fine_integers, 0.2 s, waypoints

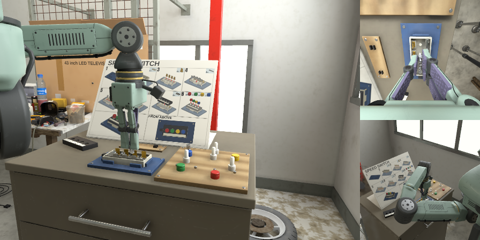R 580 37 52, 1 1 -100, -98 -18 -1, 9. Base. Camera 81 -338 246, 88 42 -22, 44 -90 1
58037,3708,5169,-23985,20080,-107,894,0,0,0

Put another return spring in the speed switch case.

58038,3708,4869,-23984,20076,-93,650,-7,1,0
